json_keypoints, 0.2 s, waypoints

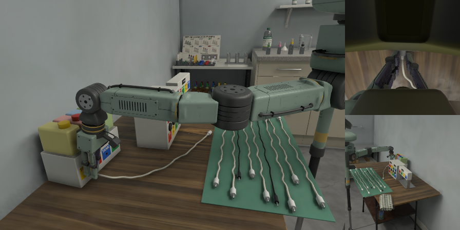R 962 -12 805, 18 -8 -98, -40 -92 0, 14. Base. Camera 760 628 1229, -8 -92 -37, -99 10 -4
{"arm": {"points": [941.0, -2.2, 922.5, 969.3, 4.2, 804.8, 955.6, -27.5, 804.9]}, "base": [0.0, 0.0, 0.000]}

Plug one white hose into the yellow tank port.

{"arm": {"points": [938.3, -2.9, 921.6, 964.8, -3.9, 804.1, 957.0, -22.3, 804.2]}, "base": [0.3, 0.0, -0.001]}
